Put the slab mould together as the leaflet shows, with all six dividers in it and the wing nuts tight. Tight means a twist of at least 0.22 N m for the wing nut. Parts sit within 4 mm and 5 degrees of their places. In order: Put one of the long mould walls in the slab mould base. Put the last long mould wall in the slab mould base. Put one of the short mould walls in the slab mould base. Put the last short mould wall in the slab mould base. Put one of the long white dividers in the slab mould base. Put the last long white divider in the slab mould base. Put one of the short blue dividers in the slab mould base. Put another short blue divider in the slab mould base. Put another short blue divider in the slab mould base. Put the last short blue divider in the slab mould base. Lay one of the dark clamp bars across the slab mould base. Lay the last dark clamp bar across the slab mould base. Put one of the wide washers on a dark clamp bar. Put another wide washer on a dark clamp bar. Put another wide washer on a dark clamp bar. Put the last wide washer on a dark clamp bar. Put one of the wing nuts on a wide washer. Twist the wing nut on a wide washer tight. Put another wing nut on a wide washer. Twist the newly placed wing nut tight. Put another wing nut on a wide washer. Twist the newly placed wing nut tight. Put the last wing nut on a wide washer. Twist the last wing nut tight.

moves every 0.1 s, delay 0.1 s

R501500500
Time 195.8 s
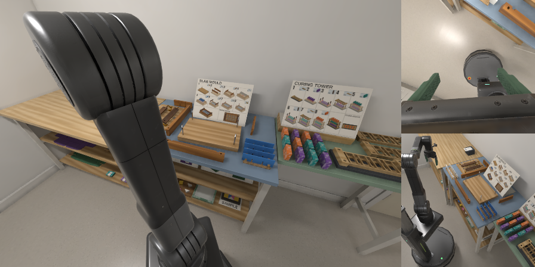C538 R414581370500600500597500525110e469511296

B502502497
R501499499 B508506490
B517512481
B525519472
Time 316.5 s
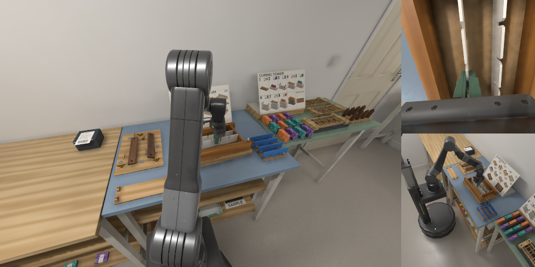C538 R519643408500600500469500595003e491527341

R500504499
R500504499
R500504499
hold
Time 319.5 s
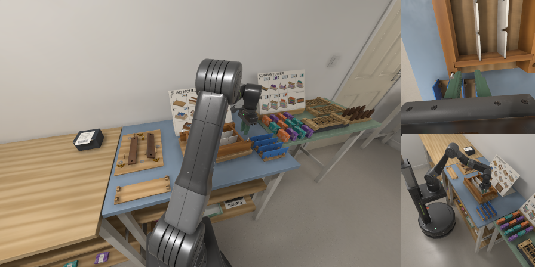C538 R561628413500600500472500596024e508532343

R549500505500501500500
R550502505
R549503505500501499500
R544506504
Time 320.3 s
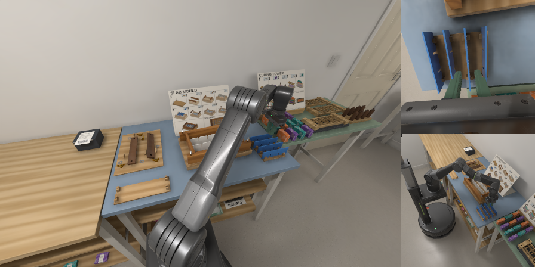C538 R598634417499600500474500597024e532555354

hold
hold
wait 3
R499498499
hold
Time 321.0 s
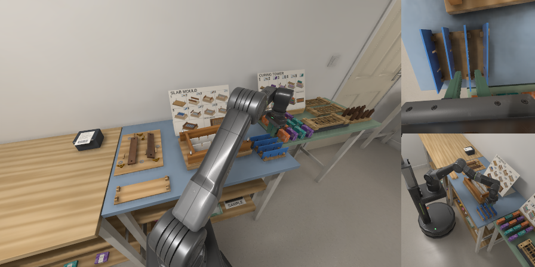C538 R598635417500600500474500597024e533555355

hold
R499499499
hold
R499502499
R499508499
R500515499
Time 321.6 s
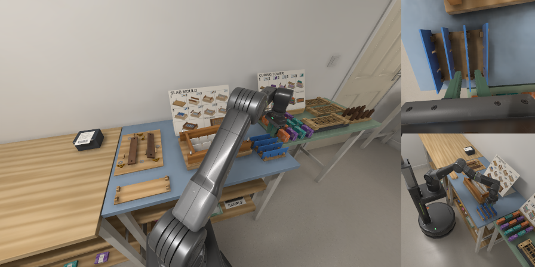C538 R598636417500600500474500597024e533555355

R500522499
R500527499
R499526499
R499521499
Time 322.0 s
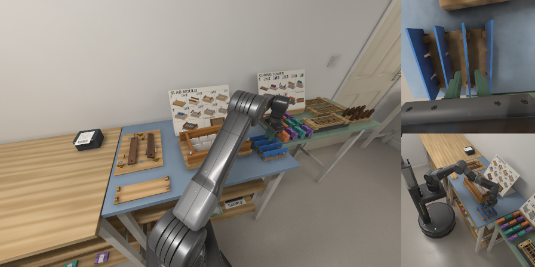C538 R598648417500600500474500597024e534559357

R499514499
R499508499
hold
hold
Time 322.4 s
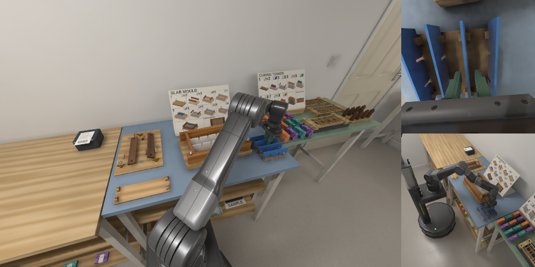C538 R598652417500600500474500597024e535561358

R499499499500500500476
hold
hold
R500498498
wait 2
R499499499
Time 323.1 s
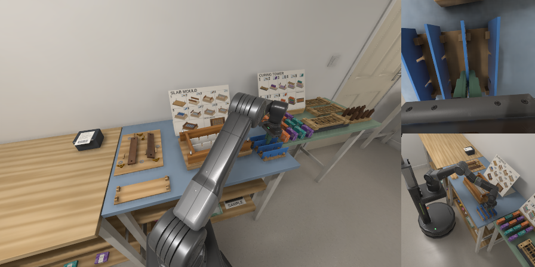C538 R598652417500600500474500597003e535561358

hold
hold
R499491499
R499481499
R498468499501501500500
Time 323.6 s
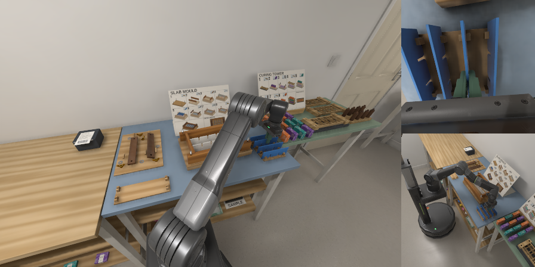C538 R598650417500600500474500597003e534560357

R495460499500503500500
R487453499500507500500
R478452498500512500500
R467457497500519500500
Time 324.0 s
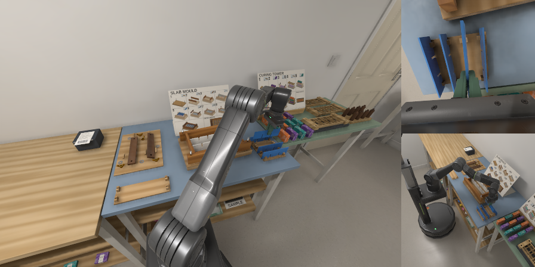C538 R594632417500600500482500598003e531553354

R458468496500524500500
R453480497500526500500
R452489497500527501500
R452495497500528501500
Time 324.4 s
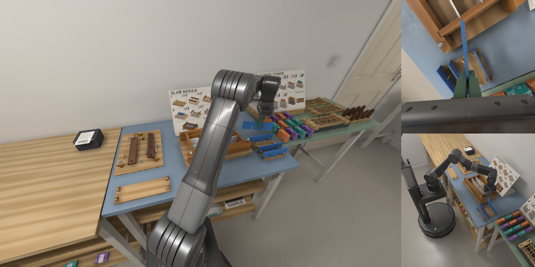C538 R576620416501600500519500598003e519540348

R452498497500528501500
R452499496500528501500
R452499496500528500500
R452499497500527500500
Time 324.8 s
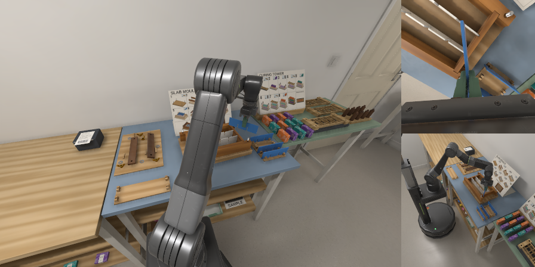C538 R555619415500600501559500581003e507532343

R452501497500527501500
R453505497500527501500
R455509497500526500500
R462515497499522500500
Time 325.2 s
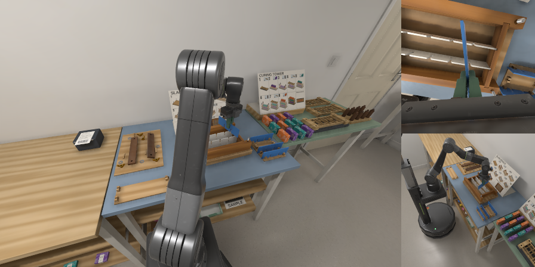C538 R534621415500600500586500550003e497526339

R472519497500517501500
R485518498500510501500
R494513498
R498506499
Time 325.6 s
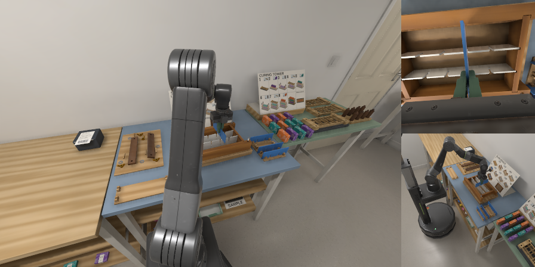C538 R524629414500600500595500531003e492526339

R499501499501500500500
hold
hold
R500499499
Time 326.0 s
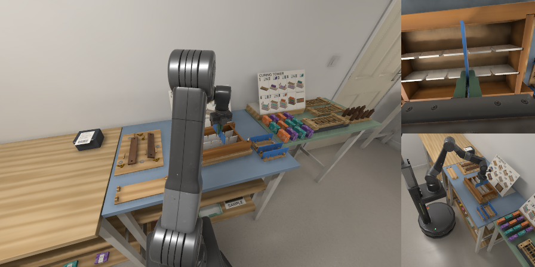C538 R524630414499600500595500531003e492526340

R500501499
R501502498
R501503498
R500504499
R499505499
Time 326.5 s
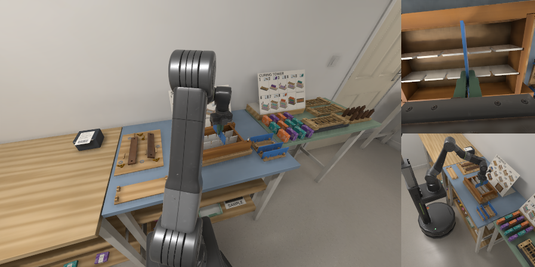C538 R524632414499600500595500531003e493527340

R499505499
R499504499
R499504498
R499504498
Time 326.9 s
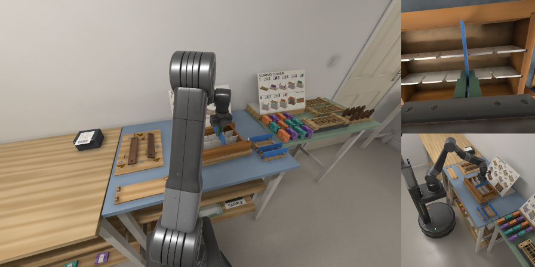C538 R524634414500600500595500531003e493527341

R500505499
R500505499
R500504499
R499504499
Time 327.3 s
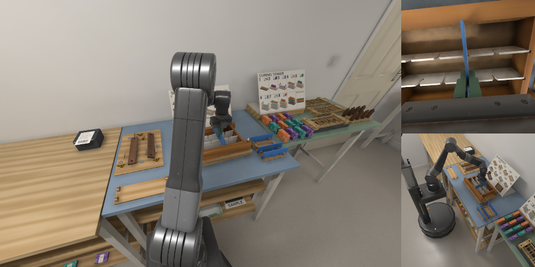C538 R524637414499600500595500531003e493528342

R499505498
R499505498
R500504499
R500504499
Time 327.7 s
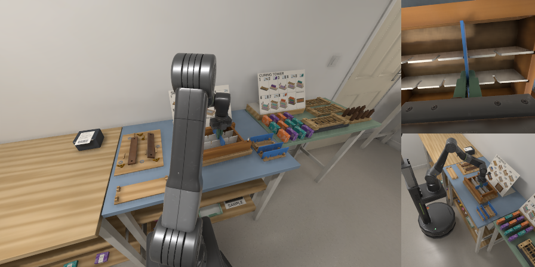C538 R524639414499600500595500531003e493529343

R499504499
R499504499
R499505499
R500505499
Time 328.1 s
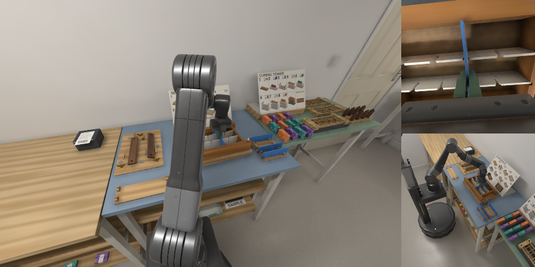C538 R524641414500600500595500531003e493530345

R500504499
R499504498
R499505498
R499505499
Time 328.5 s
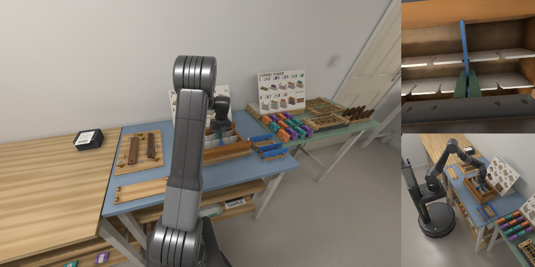C538 R524644414500600500595500531003e494531346

R500503499
hold
R500499499
hold
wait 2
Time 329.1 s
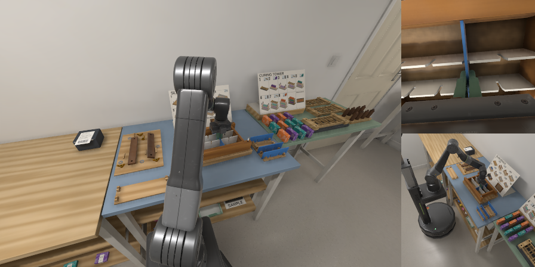C538 R524645414499600500595501531003e494531346

hold
hold
R499499499500500500521
hold
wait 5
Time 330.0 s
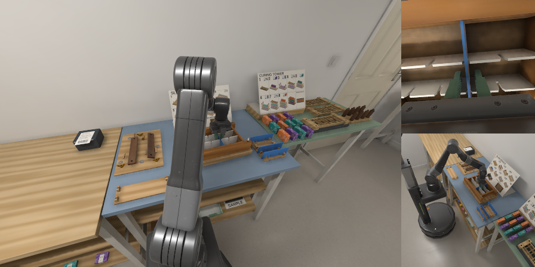C538 R524645414499600500595501531024e494531346

R500494499
R500486499
R503476498500498500500
R508467496500495500500
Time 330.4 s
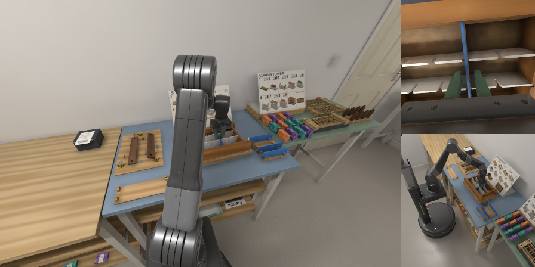C538 R524641414499600500595501531024e494530345

R521468494500488500500
R538476490500479500500
R549486488500474500500
R551492488500473499500
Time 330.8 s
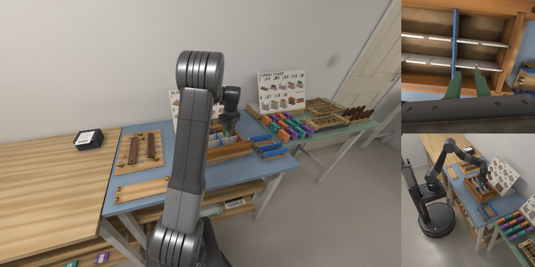C538 R537629411499600500585501553024e497527340

R550496488500473499500
R550498487501472500500
R550499487500472500500
R550499487500472499500
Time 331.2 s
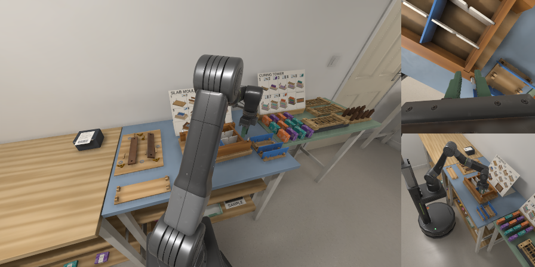C538 R560628406499600500556501583024e507529339

R550500487500472499500
R550500487500472499500
R550501488500473499500
R550502487500473500500
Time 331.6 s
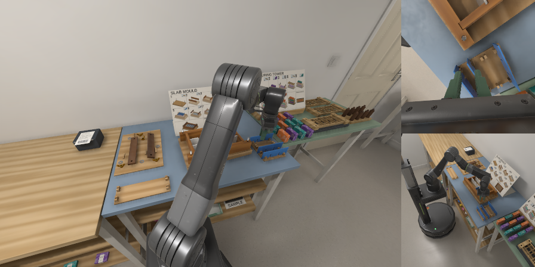C538 R582628401500600500516500599024e519534340

R546505488501475500500
R539509490501478499500
R528511493500484499500
R516512495500491500500
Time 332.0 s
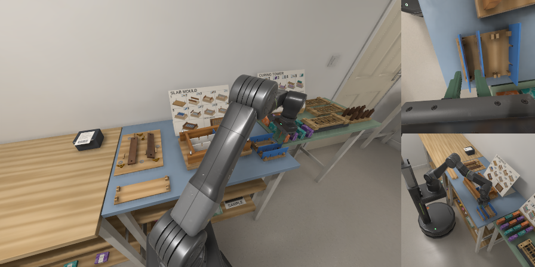C538 R601632396500600500480500598024e531542342

R506508498500496500500
R501503499500499499500
hold
hold
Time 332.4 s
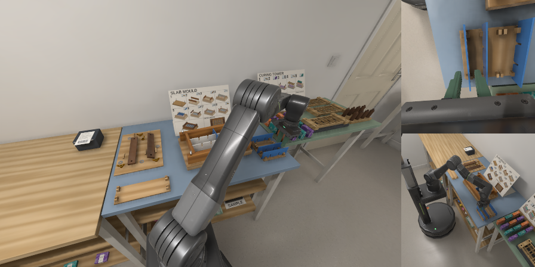C538 R604635395500600500474500597024e534545343

R499500499
R499505499
R499512499
R499521499
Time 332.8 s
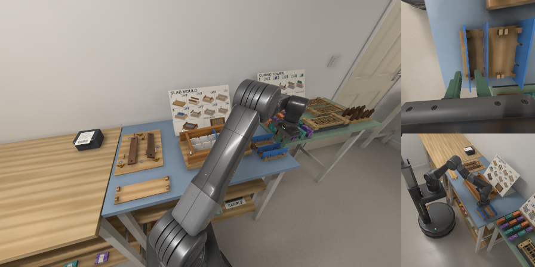C538 R604637395500600500475500597024e534545343

R499526498
R499526498
R499522499
R499516499
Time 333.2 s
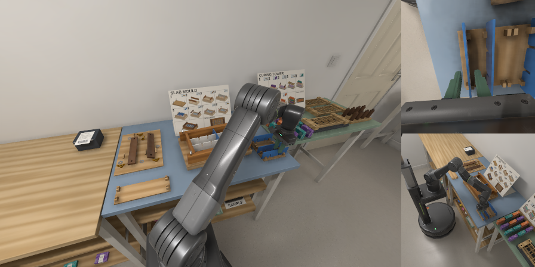C538 R604648395500600500475500597024e536549345

R499510499
R500504499
hold
hold
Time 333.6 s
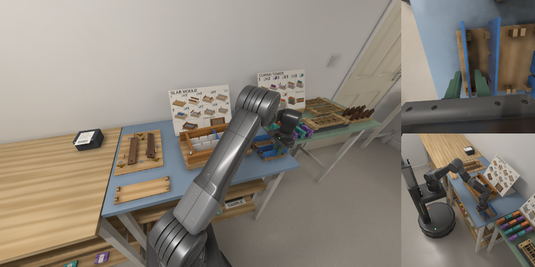C538 R604652395500600500475500597024e537551346

R499499499500500500476
hold
hold
hold
hold
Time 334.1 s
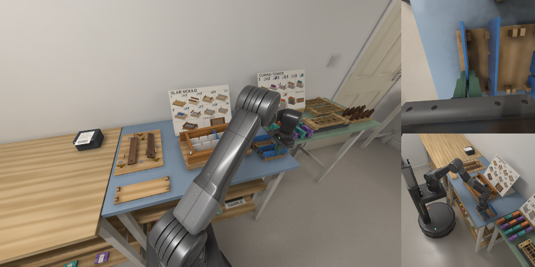C538 R604652395500600500475500597003e537551346

hold
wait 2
R499491499
R499481499
R498468500501501500500
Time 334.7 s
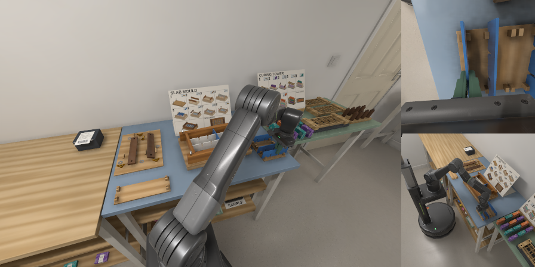C538 R604650395500600500475500597003e537550346

R495459501500502500500
R488453503500507500500
R480452505500513500500
R469458509500519500500
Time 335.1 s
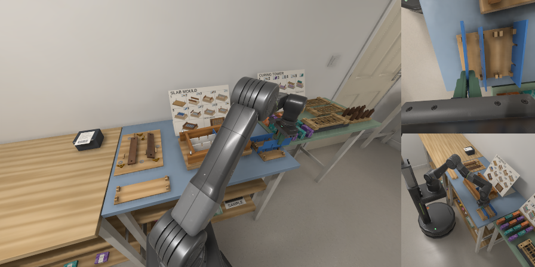C538 R599629397500600500486500599003e530541341

R461468512500524501500
R458480513500526501500
R457489513500527500500
R457495514500528500500
